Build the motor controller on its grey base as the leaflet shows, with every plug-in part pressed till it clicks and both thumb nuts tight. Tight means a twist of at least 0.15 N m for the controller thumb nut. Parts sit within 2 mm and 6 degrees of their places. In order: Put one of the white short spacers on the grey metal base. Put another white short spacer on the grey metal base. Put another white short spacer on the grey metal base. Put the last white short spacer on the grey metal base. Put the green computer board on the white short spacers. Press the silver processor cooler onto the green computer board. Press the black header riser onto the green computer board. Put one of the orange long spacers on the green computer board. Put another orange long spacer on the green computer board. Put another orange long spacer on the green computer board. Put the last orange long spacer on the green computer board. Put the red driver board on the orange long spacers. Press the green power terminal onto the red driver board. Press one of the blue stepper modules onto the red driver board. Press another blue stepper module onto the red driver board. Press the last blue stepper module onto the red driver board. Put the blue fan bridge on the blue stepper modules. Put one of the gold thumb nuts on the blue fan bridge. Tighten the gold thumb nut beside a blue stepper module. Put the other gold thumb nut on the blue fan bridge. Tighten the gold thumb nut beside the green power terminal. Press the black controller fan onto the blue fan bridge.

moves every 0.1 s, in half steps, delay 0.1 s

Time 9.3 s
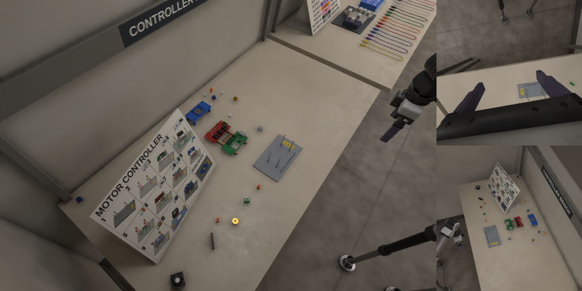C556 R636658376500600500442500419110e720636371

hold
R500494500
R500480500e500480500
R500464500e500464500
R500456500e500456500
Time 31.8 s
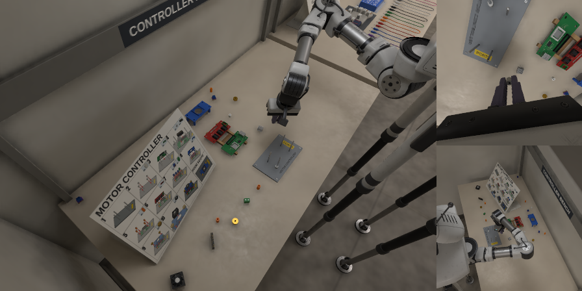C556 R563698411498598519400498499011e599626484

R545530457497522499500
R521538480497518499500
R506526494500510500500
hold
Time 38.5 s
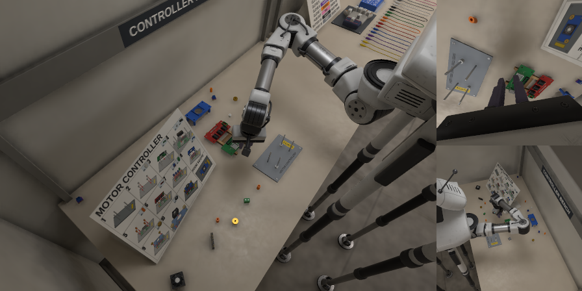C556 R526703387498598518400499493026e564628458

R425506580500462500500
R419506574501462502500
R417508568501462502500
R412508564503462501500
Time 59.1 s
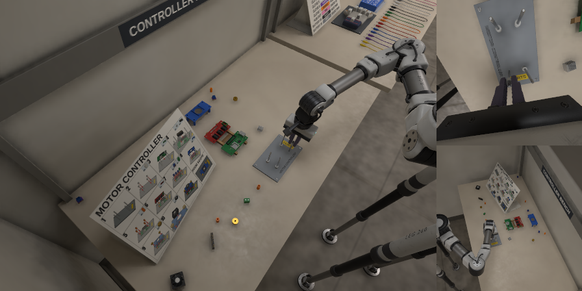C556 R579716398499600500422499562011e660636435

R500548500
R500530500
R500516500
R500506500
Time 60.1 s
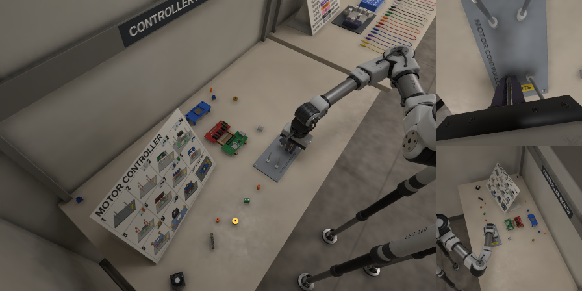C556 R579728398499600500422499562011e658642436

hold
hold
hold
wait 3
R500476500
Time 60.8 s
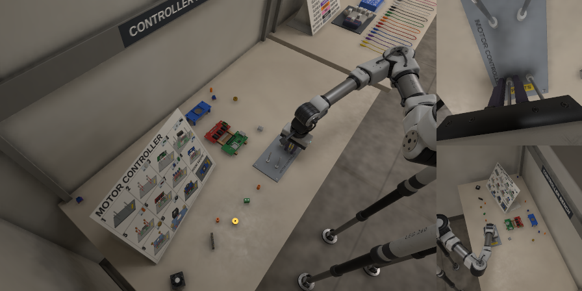C556 R579728398499600501422499562019e658642436

R500448500
R500422500e514462497
R498406501500500500540
R490400503502500499540
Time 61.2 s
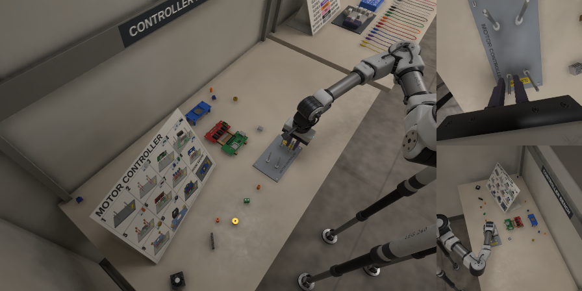C556 R579718398499600501422499563019e659636435

R475408505502500499540
R443448509499500498540
R414486513497500499540
R399510515498500501535
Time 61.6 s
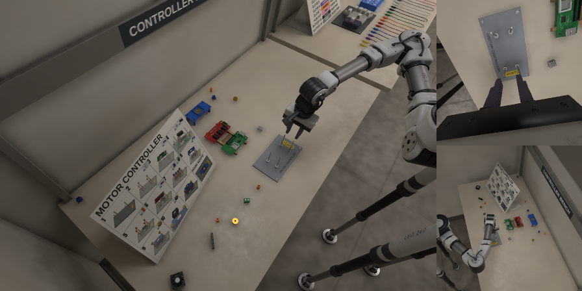C556 R572700399499600501422499563037e655627435

R397518516
R399518515
R400520517
R398522518
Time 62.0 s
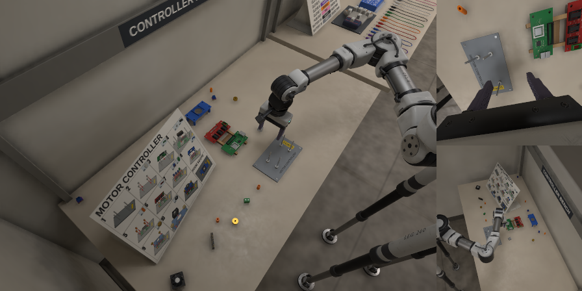C556 R550702402499600500422499563072e635630436

R400526517
R405538514
R415548513
R442550511
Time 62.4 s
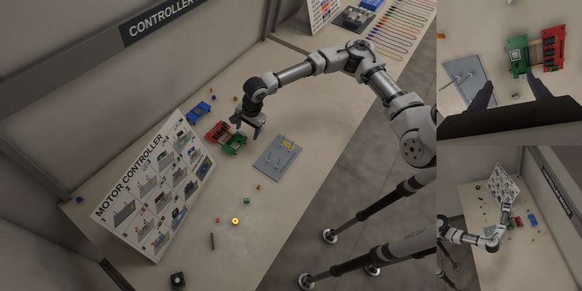C556 R531707405499600500422500563072e615635432

R472546507
R490528503
hold
hold
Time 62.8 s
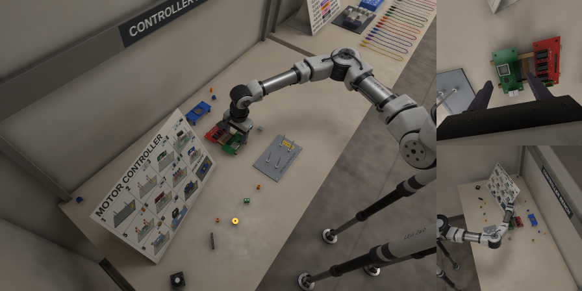C556 R521717406499600500422499563072e608641430

hold
hold
R500524500
R500548500
R500552500
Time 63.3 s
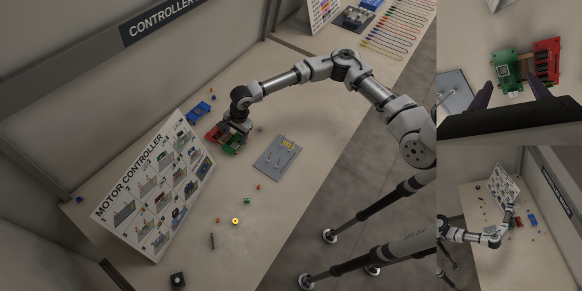C556 R521719406499600501422499563072e608642430

R500540500
R500522500
hold
hold
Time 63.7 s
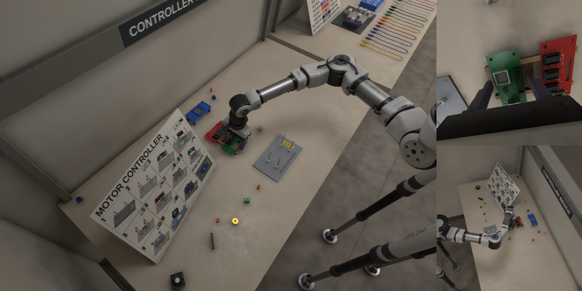C556 R521728406499600500422499563072e607646429

R500500500500500500460
R500500500500500500460
R500500500500500500460
R500500500500500500460
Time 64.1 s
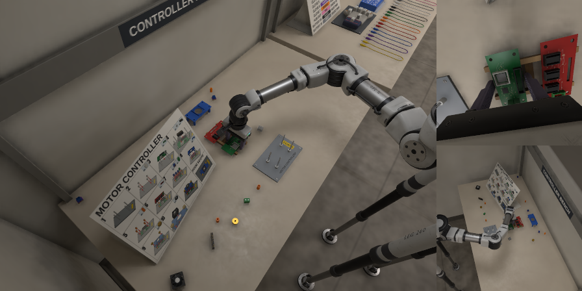C556 R521728406499600501422499563058e607646429

R500500500500500500490
R500500500500500500490
R500500500500500500490
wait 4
R503476498
R510452497
R531438490
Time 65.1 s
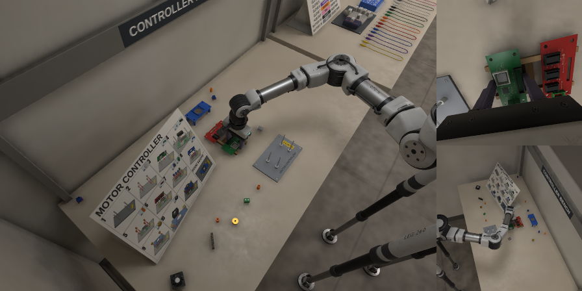C556 R521728406499600500422499563057e607645429

R554434482
R573440475
R582450471
R586458469
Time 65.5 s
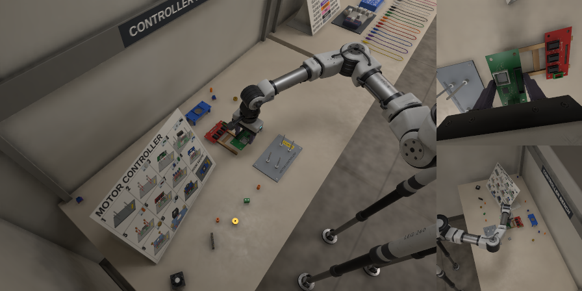C556 R531713403498600501422498563057e617636433

R586462469
R587464468
R587466468
R584482470
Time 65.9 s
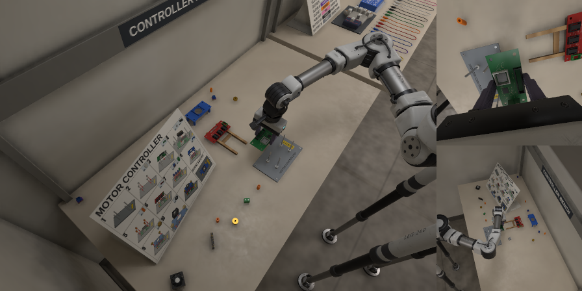C556 R548705397498600501422498562057e632629435

R577502473
R549522482
R520534491
R503526498
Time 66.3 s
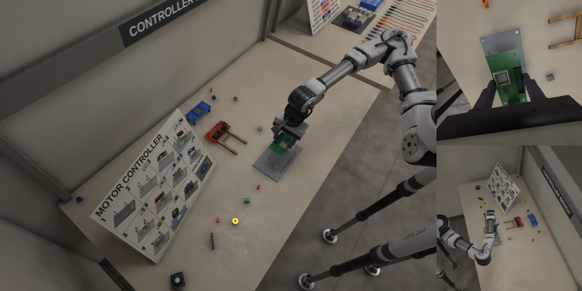C556 R565703392498600501422498563057e644627436

R500508500
hold
hold
hold
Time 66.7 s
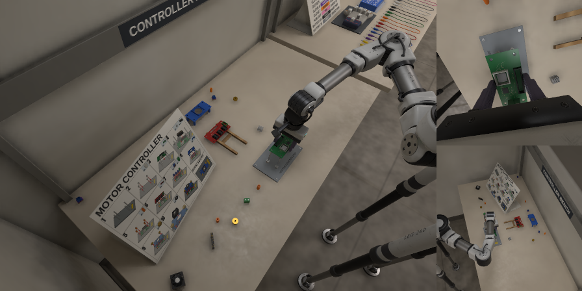C556 R566707391499600500422499562057e644629436

R500508500
R503514501
R501514502
R500512500
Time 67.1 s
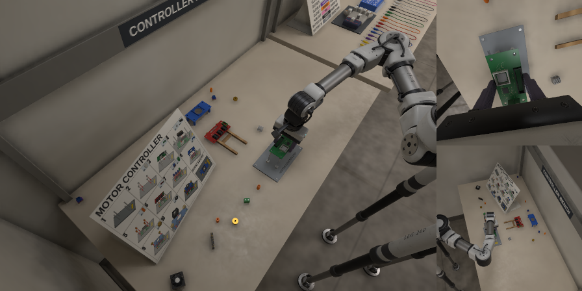C556 R567709391499600500422499563057e644630436

R500512500
R500516500
R500532500
R500548500
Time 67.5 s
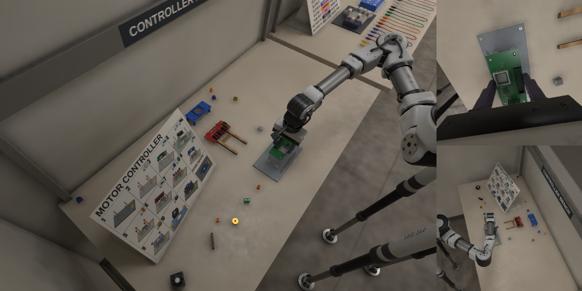C556 R567712391499600501422499563057e643631436

R500558500
R500556500
R500540500
R500522500
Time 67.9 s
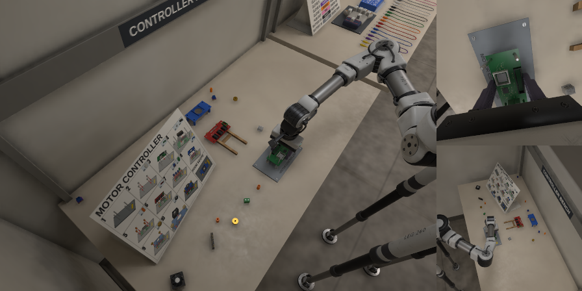C556 R567722391499600500422499563057e641637437

R500512500
R500506500
hold
hold
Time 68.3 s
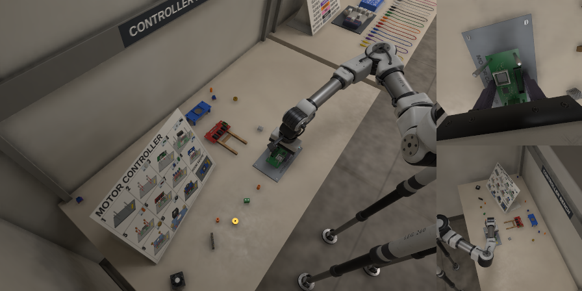C556 R566727391499600501422499563057e641639437

hold
R500502500500500500510
R500502500500500500508
hold
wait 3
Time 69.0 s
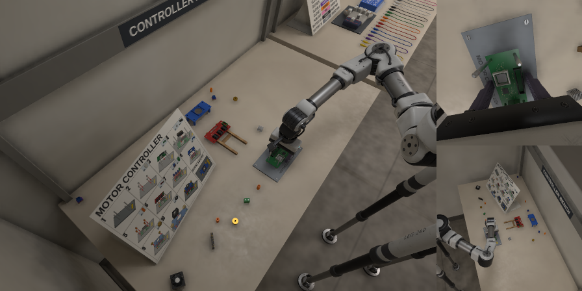C556 R566727391499600501422499563067e641639437

hold
hold
R500474500
R500444500
R500418500
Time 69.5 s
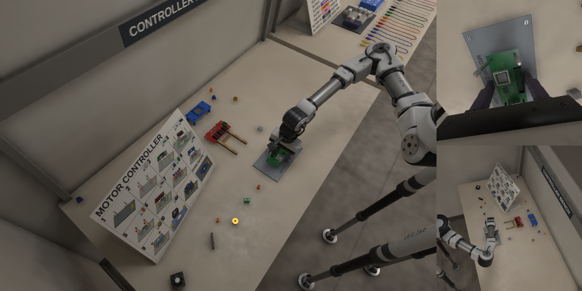C556 R566725391499600501422499562065e641638437

R501404502500502500473
R498412505500510500500
R495430512500522500500
R488456527500530500500
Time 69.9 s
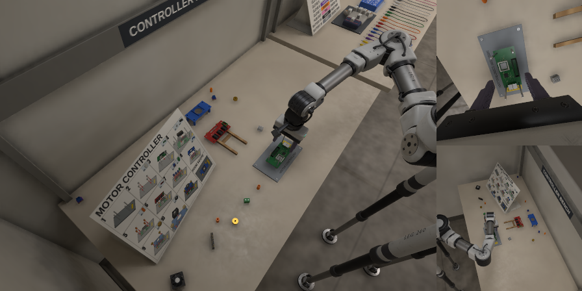C556 R566706392498600501424498565060e644627436

R483480544499534498500
R480500550499536498500
R478512551500538500500
R477516549500538500500
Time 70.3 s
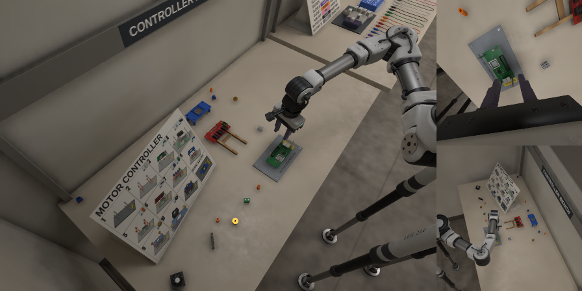C556 R563700400499600501442499582038e646624435

R477516549500536500500
R478518551500536500500
R478518551501536502500
R477520549501536502500
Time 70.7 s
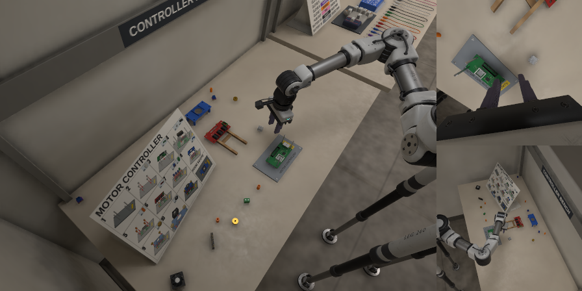C556 R558704411500600500468500595038e644626436

R479522548500536500500
R481526547500536500500
R482530542500536500500
R485536536500536500500
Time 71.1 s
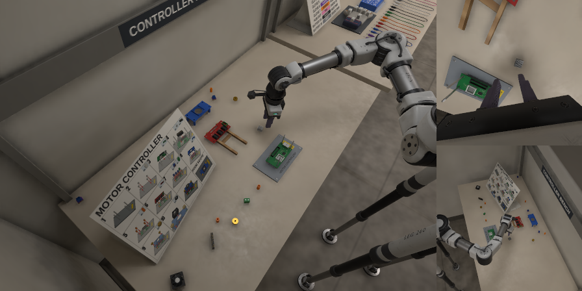C556 R553708420499600500491500600038e641630436

R488538527503536501500
R493534516503532501500
R495526507501524502500
R499514503500512500500
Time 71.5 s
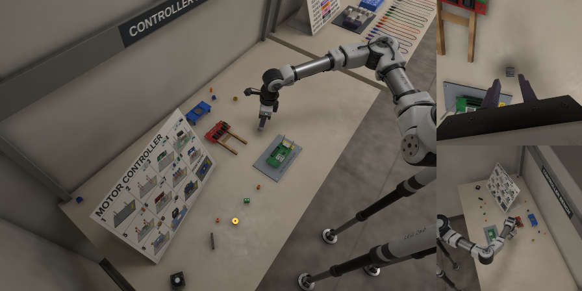C556 R550716427499600501521499598038e638634436

R500504500500504500500
R500500500
hold
hold
R503504501500514500500
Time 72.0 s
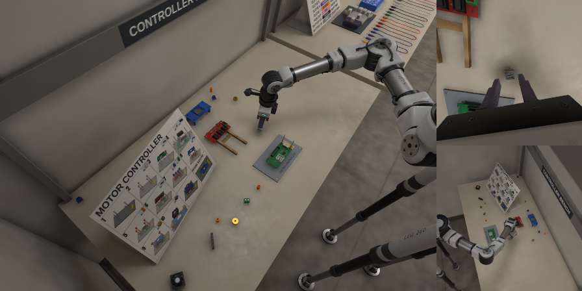C556 R550718428499600501527499596038e638635436

R504512500500526500500
R503528498500524500500
R502540499500514500500
R500540500500506500500
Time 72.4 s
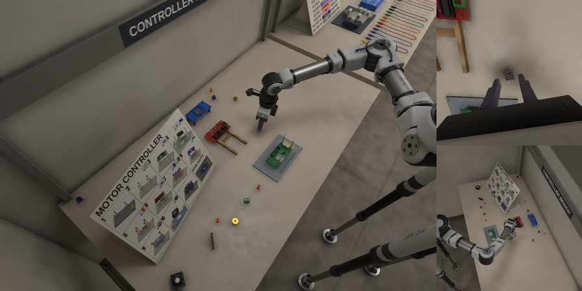C556 R550721428499600501540499592038e638636437

R500530500
R502516499
hold
R500500500
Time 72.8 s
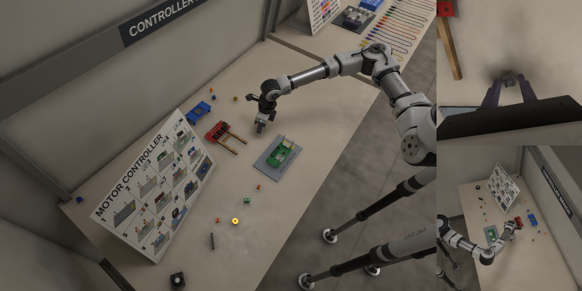C556 R551728428500600501542499591038e637640437

R498500501500500500462
hold
R500500500
hold
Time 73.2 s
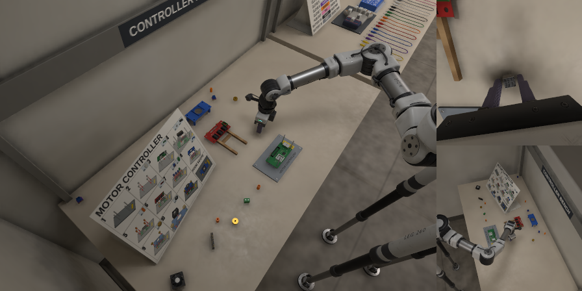C556 R551728428499600501542499591027e637640437

hold
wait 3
R500478500500496500500
R503454496500492500500
R507446487500480500500
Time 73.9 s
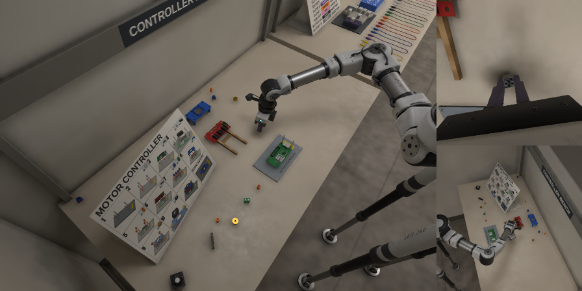C556 R551726428499600501541499591021e637639437

R508452477500468500500
R510458469499462498500
R514462463499462498500
R516466459500462500500
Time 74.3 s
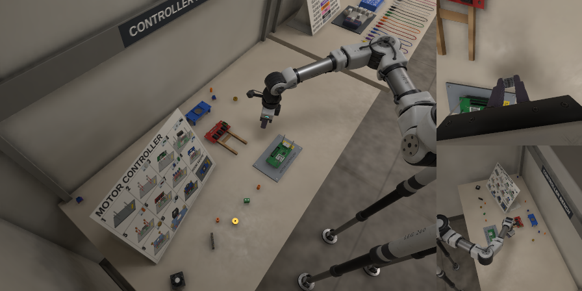C556 R552716423499600501521499598021e640632436

R516470455500462500500
R516474455499462498500
R517476452499464498500
R517476452500464500500
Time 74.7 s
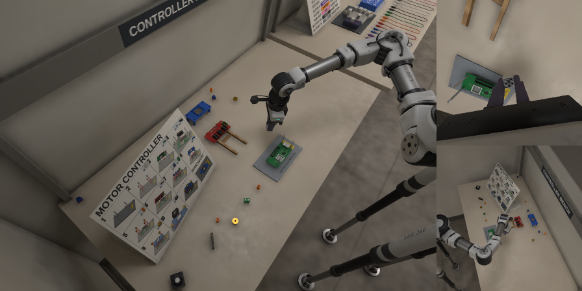C556 R556709415499600501496499600021e642628436

R518476454500462500500
R518478454500462500500
R517478452499462498500
R517476452499462498500
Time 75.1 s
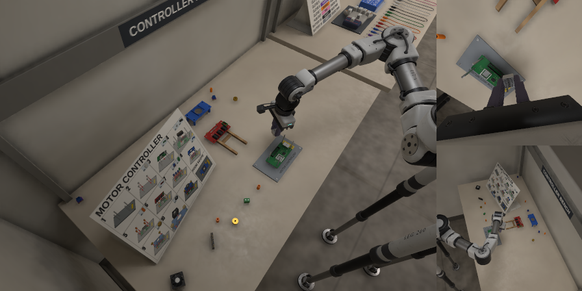C556 R560704403499600501465498593021e643624435

R517476452500464500500
R519484451500464500500
R518494454498462501500
R514516463497462499500
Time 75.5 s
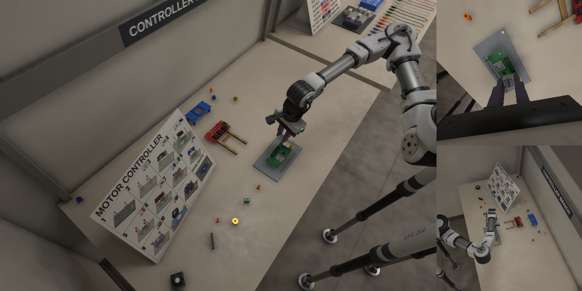C556 R564699393499600501440498580021e643621435

R509540475499466498500
R504564486500478500500
R500578496
R500572500
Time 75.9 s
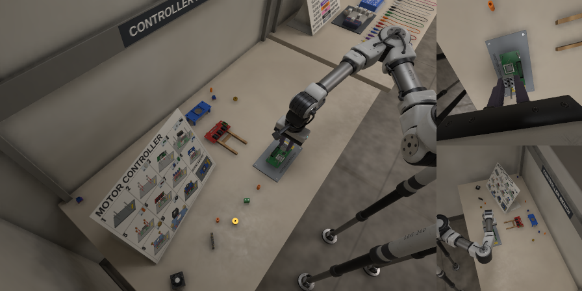C556 R566707387499600500422499563021e640626436

R500556500
R500530500
R500510500
hold
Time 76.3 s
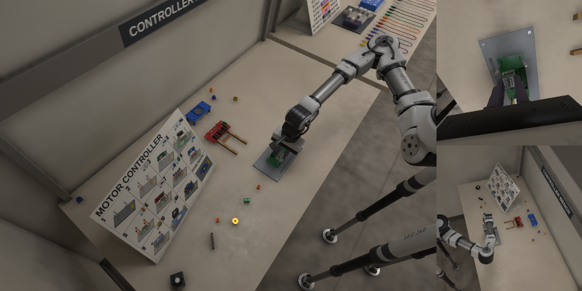C556 R566719387499600500422499563021e638632436

hold
hold
R501506502
R501514502
R501514502
